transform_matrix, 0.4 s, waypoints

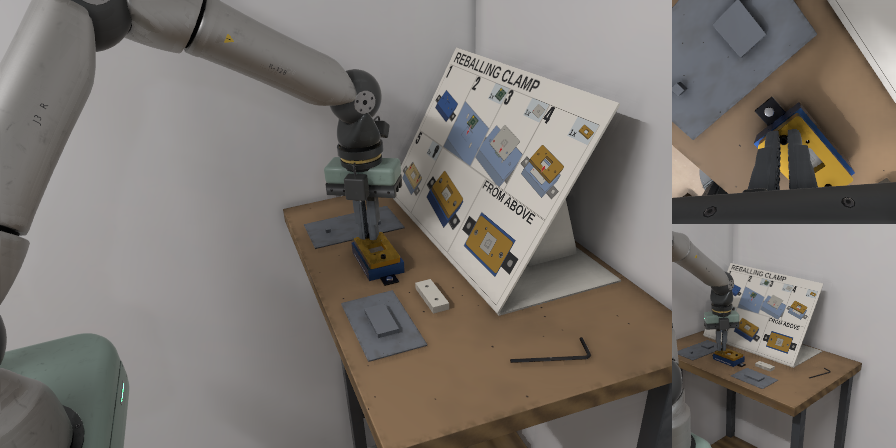R 537 280 41, 1 0 -100, 83 -56 0, 7. Camera 332 -482 482, 17 86 -47, 96 -25 -11
matrix: 0.565 0.825 0.005 0.537 0.825 -0.565 0.003 0.280 0.005 0.003 -1.000 0.041; gripper: 0.007

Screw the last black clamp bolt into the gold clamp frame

matrix: 0.896 0.444 0.000 0.538 0.444 -0.896 -0.006 0.280 -0.002 0.005 -1.000 0.042; gripper: 0.000
